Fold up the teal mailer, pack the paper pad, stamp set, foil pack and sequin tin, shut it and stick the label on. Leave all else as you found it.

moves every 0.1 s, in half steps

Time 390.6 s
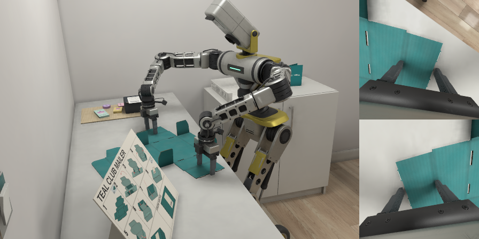C521 R455680677503600495553494415081e471604746 L519680574496600505553506416080e588598571

R512494483497500497500 L493494517
R508482488 L495484509504500501500
R509468486495498496500 L492468512505500504500
R510456482 L488456517
R517444472 L483444528
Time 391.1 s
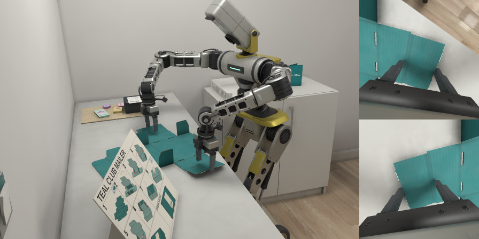C521 R456675675504600495553493415081e471601746 L519675575496600506554507416081e589596571

R519442468 L479442533505502504500
R506470489489500494500 L493470510511502506500
R488504519482500490500 L511504480516502509500
R482528530481500488500 L518528470517500512500
R484538524484500491500 L516538476517498512500e528522492
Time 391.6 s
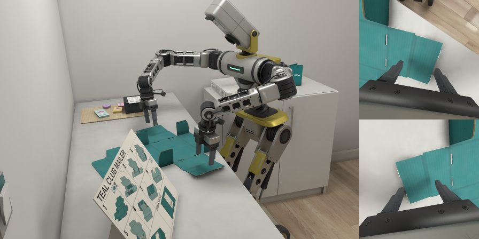C521 R455670676510598485552482417080e472601751 L519670575491599514552517416079e593596570

R492542512488500492500 L508542488514500509500e514520496
R500538500491500495500 L498536499509500505500
R508520488495500496500 L492520512505500504500
R512500481 L488502519
R512480483e497486491 L488480517500500500500
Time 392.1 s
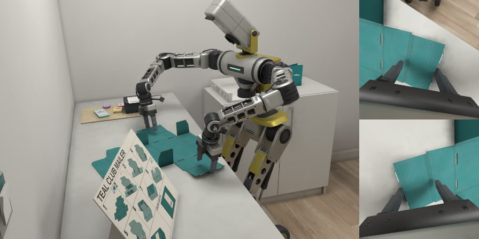C521 R456677676514597479551475418081e472605753 L519678575486597522552526418080e594600570

R512464483 L488462517
R517454472496498499500 L483454528503502503500
R523454461493498496500 L477456539505502504500
R530462451491498495500 L472462550509500505500
R534466448491500495500 L468466553511500506500
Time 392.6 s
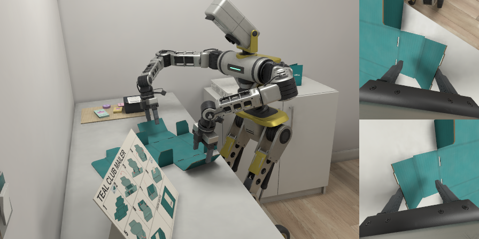C521 R460667669515596477551472419080e471601750 L515667581485596523551528419080e593596570

R535460442489500494500 L465460558511500506500
R538454439490500493500e496484467 L462454561509500505500e474480509
R540452435490500493500e495480463 L460452565509502505500e474478510
R540454435491500495500 L460454565508500507500e474480510
R538460439491500495500 L462458561510500507500
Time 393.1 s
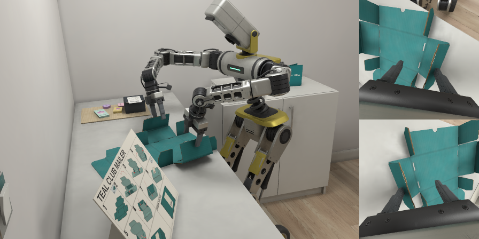C521 R470655653520593470549464421080e470597741 L505655597481593530550536421080e586592572

R534466446491500495500 L466466554509500505500
R521482467 L481482534506500502500
hold
L499502502
hold
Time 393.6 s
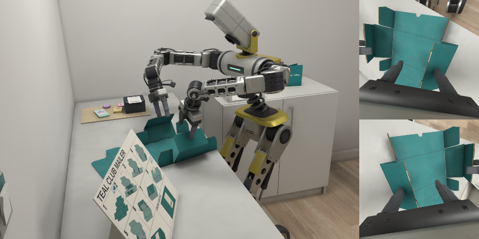C521 R475650646521592466548460422080e470596736 L500650605479592534549540423079e582590574

L500502500
R496504505 L504504493
R478518537502498501500 L522518463498500499500
R458532566505498504500 L540532433495500496500
R458536566507500504500 L540536433493500496500e535510488
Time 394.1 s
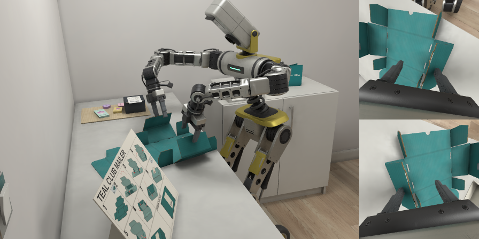C521 R470653653521592468549462422080e470598742 L505653597480592532549538422079e587592572

R469532551509500505500 L531532449491500495500e525502493
R474528542509500505500 L526526458491500495500e514502496
R474520542509500505500 L524520457491500495500
R470488549514500509500e505480518 L528486450486500491500
R468452548519500512500 L532452452481502488500
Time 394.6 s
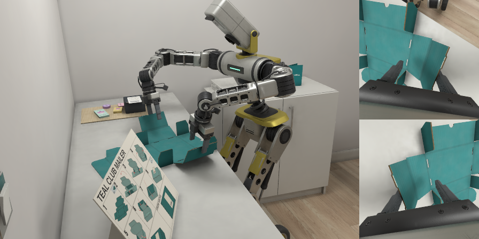C521 R462658666515596477551472419080e471597749 L513658584485596523551528419079e592592571

R479436519514496509500 L529440480485514493500
R493444481505490504500 L524448512492530498500
R508468450503468505500 L521468534494548500500
R517492434501446509500 L519486546493560502516
R519506426501438509500e498496415 L520498550493566502500e492490504
